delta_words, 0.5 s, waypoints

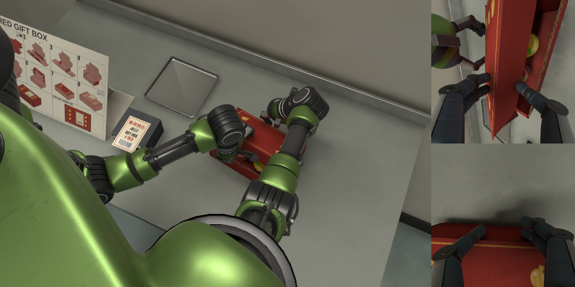R 180 1076 605, 10 98 15, 90 -3 -43, 59, tips 0 -39 146, 12 38 147, -12 38 147. L 55 1011 521, 36 78 51, -44 63 -64, 42, tips 0 30 146, 12 -29 146, -12 -29 146. Base. Camera 1147, -2 89 45, 100 2 0

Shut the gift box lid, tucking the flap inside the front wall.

R down 1 near 1 tipaway 0 open 1t500499500i500500500m500500500 L left 5 down 27 near 7 tipnear 8 tipleft 5 close 15t500494498i500504499m500503499 B500500500
